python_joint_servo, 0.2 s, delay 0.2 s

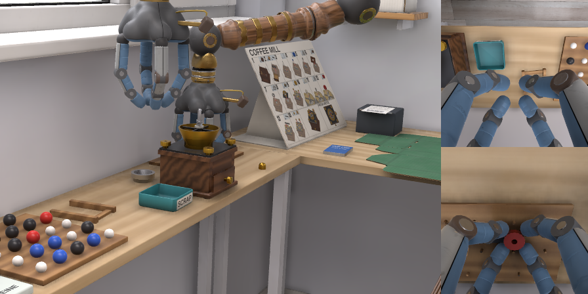R joints 41 35 -88 78 35 -81 3, 626 -128 26, 0 0 -100, 79 61 0, 28, tips 0 -25 179, 25 0 179, 0 23 179, -24 0 179. L joints 60 74 -113 112 66 -76 6, 573 281 229, 0 1 -100, -62 79 0, 25, tips 0 22 179, 22 0 179, 0 -22 179, -22 0 179. Torso joints 544. Camera 7 1529 461, 32 -92 -23, -94 -33 4
right.servo_j([0.709, 0.605, -1.534, 1.368, 0.608, -1.420, 0.056])
right.gripper.move(0.028)
right.move_thumb(0.000, -0.025, 0.179)
right.move_index(0.025, 0.000, 0.179)
right.move_middle(0.000, 0.023, 0.179)
right.move_ring(-0.024, 0.000, 0.179)
left.servo_j([1.051, 1.296, -1.976, 1.946, 1.148, -1.319, 0.103])
left.gripper.move(0.025)
left.move_thumb(0.000, 0.022, 0.179)
left.move_index(0.022, 0.000, 0.179)
left.move_middle(0.000, -0.022, 0.179)
left.move_ring(-0.022, 0.000, 0.179)
torso.move(0.544)

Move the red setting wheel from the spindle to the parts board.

right.gripper.move(0.040)
right.move_thumb(0.000, -0.030, 0.179)
right.move_index(0.028, 0.000, 0.178)
right.move_middle(0.000, 0.029, 0.178)
right.move_ring(-0.028, 0.000, 0.178)
left.move_middle(0.000, -0.023, 0.179)
left.move_ring(-0.023, 0.000, 0.179)
